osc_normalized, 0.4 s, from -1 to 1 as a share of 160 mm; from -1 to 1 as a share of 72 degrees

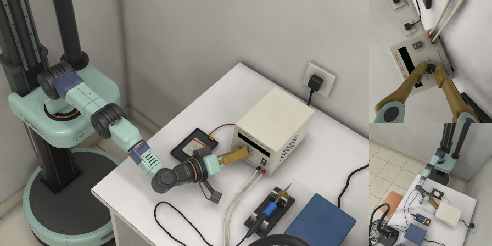R 552 179 54, 33 93 -15, -60 9 -79, 18. Camera 874 -461 1050, -39 49 -78, 75 66 4

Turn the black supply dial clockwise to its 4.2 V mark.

[0.001, -0.004, -0.005, 0.211, 0.569, -0.086, 0.77]
